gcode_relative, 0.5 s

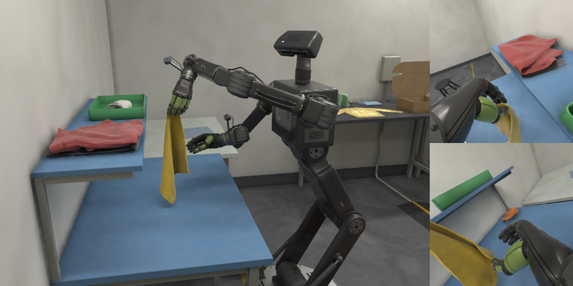R 477 -107 1034, 89 28 -36, 31 -95 1, 47, tips 15 16 125, 21 78 125, 4 78 126, -13 78 122, -28 80 110. L 573 -35 1225, 42 -7 -91, -16 -99 0, 2, tips 15 -38 124, 21 -56 125, 4 -55 125, -12 -50 122, -27 -52 109. Base. Camera 719 1440 1574, -20 -93 -31, -98 22 -1

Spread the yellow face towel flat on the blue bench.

T2 G91 G1 X0.0 Y0.0 Z0.0 A0.0 B0.0 C0.0 S1.2
